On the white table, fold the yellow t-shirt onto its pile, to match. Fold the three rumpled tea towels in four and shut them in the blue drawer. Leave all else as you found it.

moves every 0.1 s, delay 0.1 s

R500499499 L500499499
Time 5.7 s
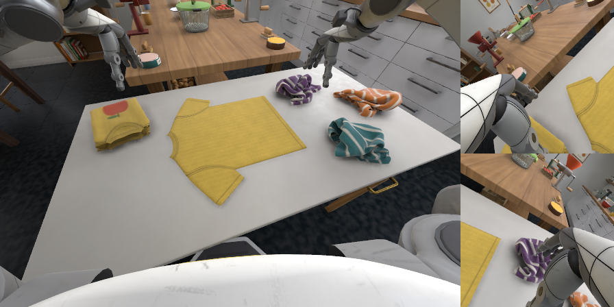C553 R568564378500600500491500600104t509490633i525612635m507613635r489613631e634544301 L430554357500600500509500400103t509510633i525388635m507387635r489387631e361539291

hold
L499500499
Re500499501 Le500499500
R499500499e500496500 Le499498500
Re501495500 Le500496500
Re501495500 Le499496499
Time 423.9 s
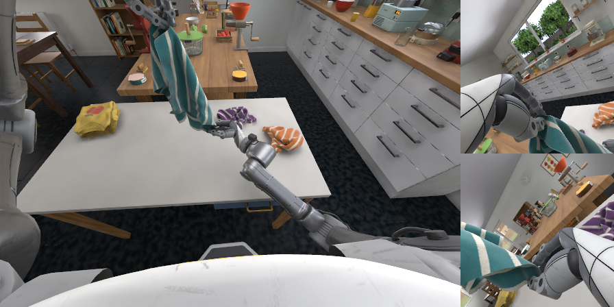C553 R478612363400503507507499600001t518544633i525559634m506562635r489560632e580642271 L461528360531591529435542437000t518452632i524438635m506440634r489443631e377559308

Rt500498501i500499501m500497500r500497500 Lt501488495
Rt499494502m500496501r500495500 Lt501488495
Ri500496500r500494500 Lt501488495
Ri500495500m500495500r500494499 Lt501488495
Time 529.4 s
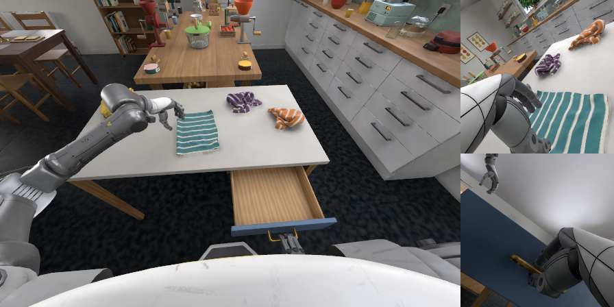C553 R551680276493554584496416554000t517543633i521552634m504548633r489553631e623624233 L439616378509598515450518415054t513484634i525414635m507414635r488414631e367595284

R502498490t504532484
R503498490t504532484
R503498490t504532484
R502499490t504532484
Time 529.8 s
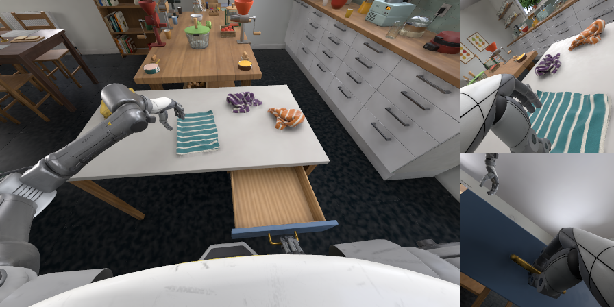C553 R552680273493554584496416554000t517543633i521552634m504548633r489553631e623623231 L439616378509598515450518415054t513484634i525414635m507414635r488414631e367595284

R502499490t504532484
R502498490t504531484
R502498490t504531484
R502498490t504531485
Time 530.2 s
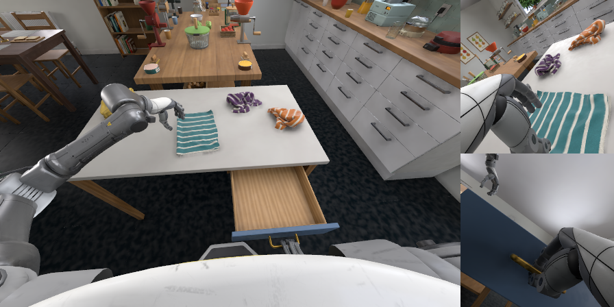C553 R552680270493554584496416554000t517543633i521552634m504548633r489553631e622623230 L439616378509598515450518415054t513484634i525414635m507414635r488414631e367595284

R502498491t504531485
R502498491t504531485
R502498490t504531484
R502498490t504531484
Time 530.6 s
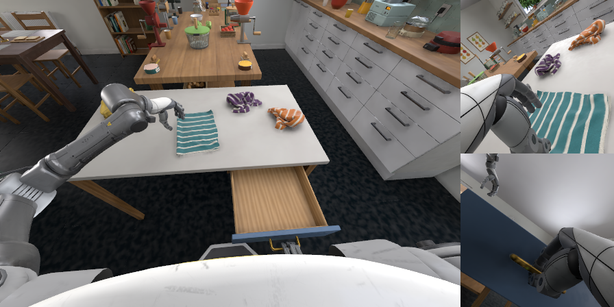C553 R552680268493554584496416554000t517543633i521552634m504548633r489553631e622623229 L439616378509598515450518415054t513484634i525414635m507414635r488414631e367595284

R502498490t504531485
Rt504531485
Rt504531485
Rt504531485
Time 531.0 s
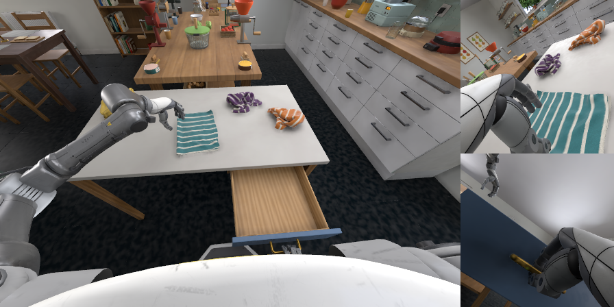C553 R552680266493554584496416554000t517543633i521552634m504548633r489553631e622623228 L439616378509598515450518415054t513484634i525414635m507414635r488414631e367595284

Rt504531485
R500500499500500500500t504531485
Rt504531484
Rt504531485
Rt504531485i499484492
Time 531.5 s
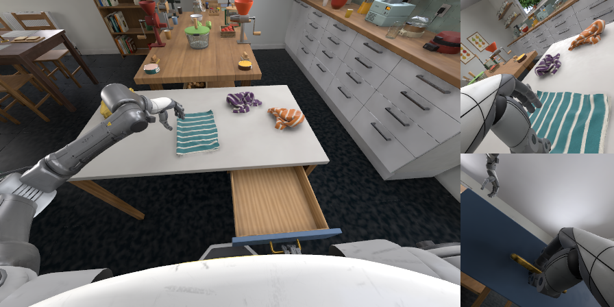C553 R552681267493554584496416553000t518544633i522553634m504547633r489552630e622624228 L439616378509598515450518415054t513484634i525414635m507414635r488414631e367595284

Rt503527488i500486493r500498499
Rt501511496i500494498m500498499r500499500
Rt500499500i500501500m500501500r500501500
Rt500498499i502501500
Ri500501500m500501500
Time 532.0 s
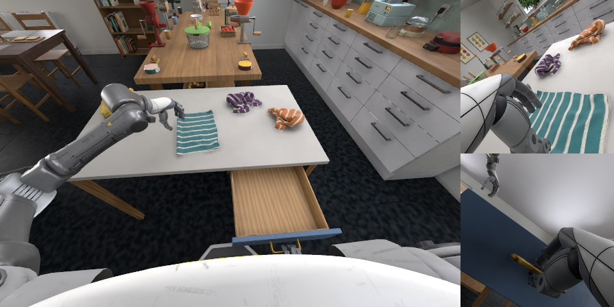C553 R552681266493554584496416554000t517541633i522555634m504548633r489553631e622624228 L439616378509598515450518415054t513484634i525414635m507414635r488414631e367595284

Rt500499500i500501500m500501500r500501500
R500499499t500498500i500502500m499502500r500502500
Rt499494501i500507500m499510501r500506500
Rt498490501i501512501m500518501r500512500
Rt498489501i502514501m500519502r500516501
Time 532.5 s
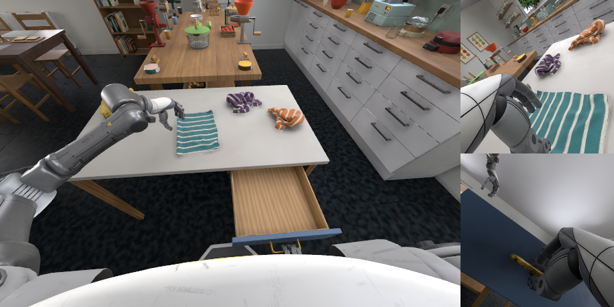C553 R552680266493554584496416554003t516537633i522559634m504554633r488558631e622623228 L439616378509598515450518415054t513484634i525414635m507414635r488414631e367595284

Rt498488501i502513501m501516502r500515501
Rt498489500i502512500m501512501r500508500
Rt499493500m502509500r500509500
Rt500497500
